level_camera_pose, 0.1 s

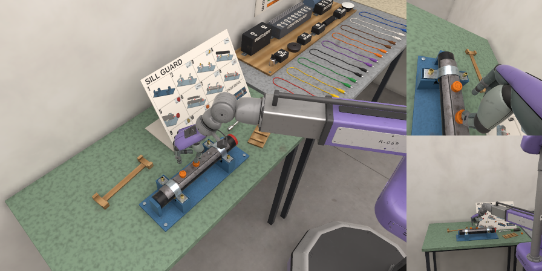R -65 812 609, 0 100 -1, -100 0 -10, 17, tips 15 23 122, 15 73 123, 6 36 87, -9 32 78, -18 32 70. Base. Camera 929, -2 75 66, 100 2 0
R484703402500600499400500490017t500500500i500500500m500500500r500500500l500500500 B500500500

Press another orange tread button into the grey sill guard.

R484699402499600499400499490019t500499500r500499499l500500501
